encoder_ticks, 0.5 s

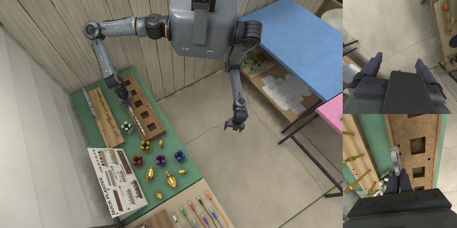R joints 86 85 -122 117 -57 -17 77, 292 -445 964, 1 -2 -100, -65 76 -2, 11. L joints -21 -4 13 108 -9 -86 -5, 300 300 838, 0 0 -100, 0 -100 0, 94. Torso joints 584. Base. Camera 891 49 2117, -44 -14 -89, -19 98 -6
3026,3013,655,3379,1405,1853,2921,11,1812,1998,2193,3274,1949,1064,1994,94,584,0,0,2048

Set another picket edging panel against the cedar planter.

3002,2994,646,3358,1438,1862,2915,0,1813,1997,2194,3274,1949,1064,1993,94,584,0,0,2048
